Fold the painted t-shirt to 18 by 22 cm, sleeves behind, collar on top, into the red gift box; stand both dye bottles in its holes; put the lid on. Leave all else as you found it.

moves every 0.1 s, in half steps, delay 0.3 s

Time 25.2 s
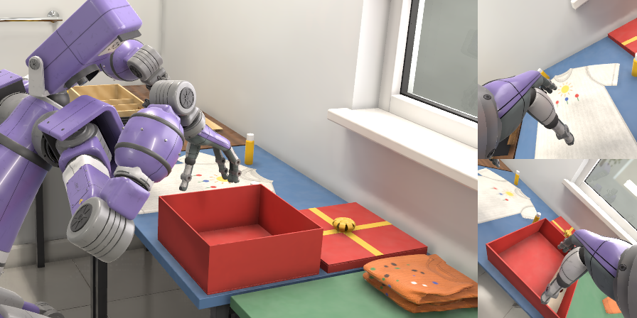C519 R490639625500600500575500566096t515488623i521606624m504606625r487607622e445643564 L468647737500600500425500434096t515512623i521394624m504394625r487393622e398608776

hold
B503500505
B510498518
B520497535
B530496550
B537496561
B540496567
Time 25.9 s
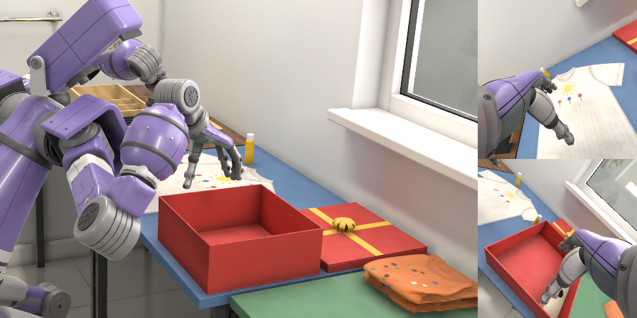C519 R495639633501600500572499569096t515488623i521606624m504606625r487607622e454643570 L467647743500600500428500430096t515512623i521394624m504394625r487393622e395608779

B539496567
B536496561
B529496550
B521497536
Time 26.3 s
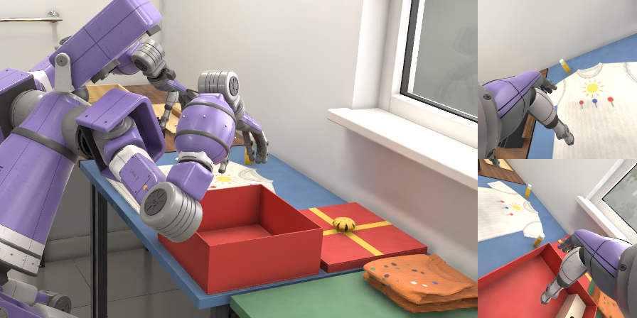C519 R511639666500600500558500582096t515488623i521606624m504606625r487607622e482643596 L463647770500600500442500418096t515512623i521394624m504394625r487393622e385608790

B510499518
hold
hold
hold
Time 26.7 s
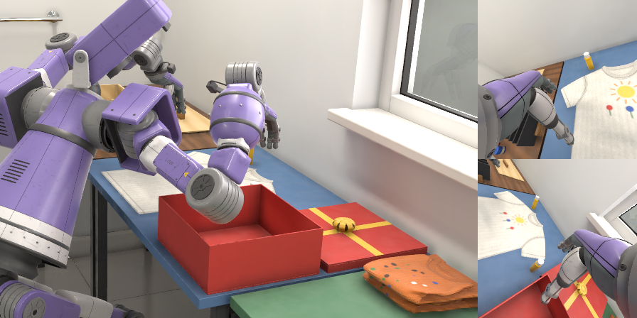C519 R517639687500600500548500588096t515488623i521606624m504606625r487607622e496643614 L458647785500600500452500412096t515512623i521394624m504394625r487393622e378608796

hold
hold
hold
R502500510500498500500t500501500i500499500m500499500r500499500 L498500492500506500500t500499500i500501500m500501500r500501500
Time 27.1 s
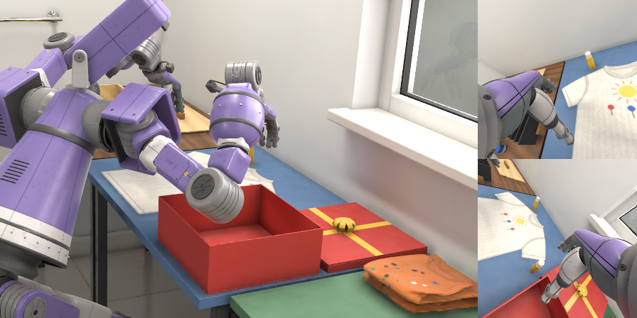C519 R517639686500600500548500588096t515488623i521606624m504606625r487607622e496643613 L458647784500600500452500412096t515512623i521394624m504394625r487393622e378608796

R506500522500496500500t500506501i500494501m500493500r500493500 L498500484500512500500t500494501i500506501m500507500r500507500
R508500530500494500500t500511501i500489501m500488500r500488500 L496502480500516500500t500489501i500511501m500512500r500512500
R508500532500492500500t500515501i500486501m500488500r500488500 L496502476500518500500t500485501i500514501m500512500r500512500
R508502534500492500500t500513500i500488500m500488500r500488500 L494502474500520500500t500487500i500512500m500512500r500512500
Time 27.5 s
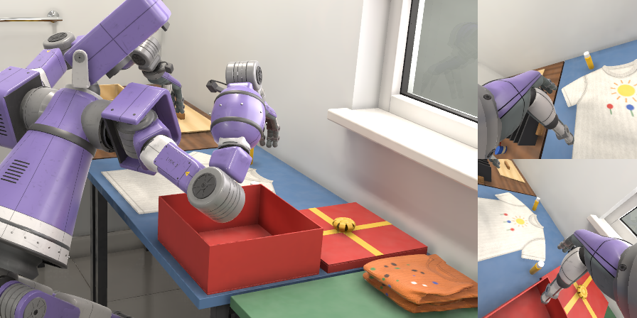C519 R517639689500600500547500588096t515490623i521603625m504604625r487604622e497642614 L457647782500600500448500415096t515510624i521397625m504396625r488395622e378609796

R508502536500492500500t500512500i500489500m500488500r500488500 L496504474500522500500t500488500i500511500m500512500r500512500
R510502538500490500500t500506500i500490500m500488500r500489500 L496504472500524500500t500494500i500510500m500512500r500512500
R510502538500490500500t500506500i500495500m500495500r500495500 L496504470500524500500t500494500i500505500m500505500r500505500
R510502540500490500500t500501500i500501500m500500499r500496500 L494504468498524500500t500499500i500500499m499500500r500504500
